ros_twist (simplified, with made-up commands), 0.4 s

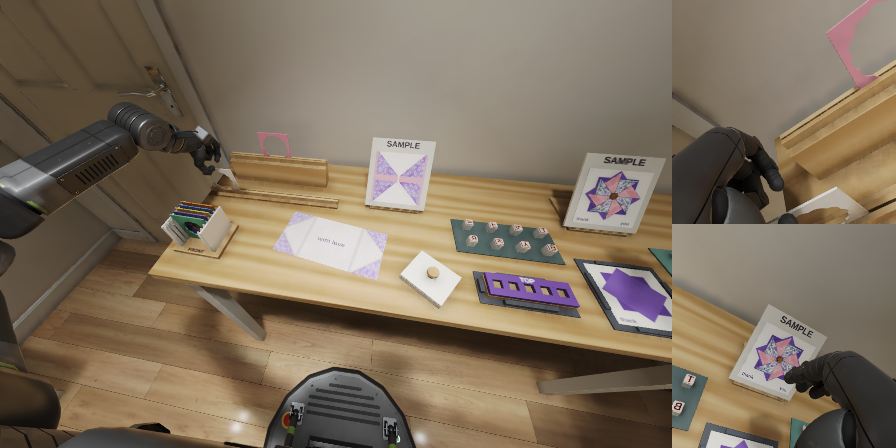R 423 -531 267, 0 0 -100, 95 -30 0, 96, tips 15 -12 123, 21 106 124, 4 106 125, -13 107 122, -28 104 102. L 626 431 100, 11 1 -99, -99 -6 -11, 11, tips 17 -29 107, 18 -65 108, 7 -44 74, -10 -40 66, -21 -39 59. Base. Camera 134 10 492, 63 9 -77, 13 -99 -2

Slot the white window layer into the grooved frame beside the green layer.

right_twist: {linear: {x: 0.000, y: 0.000, z: 0.000}, angular: {x: 0.00, y: 0.00, z: 0.00}}
right_gripper: {position: 0.096}
right_thumb: {thumb_x: 0.000, thumb_y: 0.000, thumb_z: 0.000}
right_index: {index_x: 0.000, index_y: 0.000, index_z: 0.000}
right_middle: {middle_x: 0.000, middle_y: 0.000, middle_z: 0.000}
right_ring: {ring_x: 0.000, ring_y: 0.000, ring_z: 0.000}
right_little: {little_x: 0.000, little_y: 0.000, little_z: 0.000}
left_twist: {linear: {x: -0.002, y: -0.001, z: -0.036}, angular: {x: 0.00, y: 0.00, z: -0.02}}
left_gripper: {position: 0.003}
left_thumb: {thumb_x: 0.000, thumb_y: -0.014, thumb_z: 0.000}
left_index: {index_x: 0.003, index_y: 0.016, index_z: 0.001}
left_middle: {middle_x: 0.000, middle_y: 0.000, middle_z: 0.000}
left_ring: {ring_x: 0.000, ring_y: 0.000, ring_z: 0.000}
left_little: {little_x: 0.000, little_y: 0.000, little_z: 0.000}
cmd_vel: {linear: {x: 0.000, y: 0.000}, angular: {z: 0.000}}
